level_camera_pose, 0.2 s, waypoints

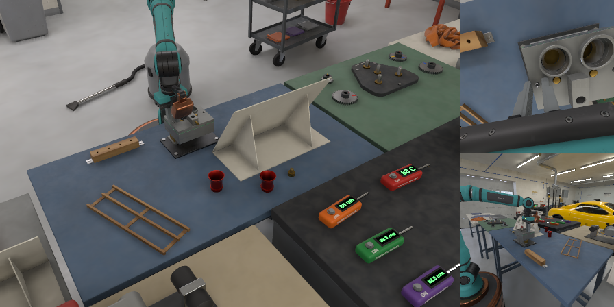R -212 902 1334, 0 100 0, 83 0 56, 17. Base. Camera 1030, 0 62 78, 100 0 0
R447726583500600500583500556017 B500500500

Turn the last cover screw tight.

R447726583500600500538500593017
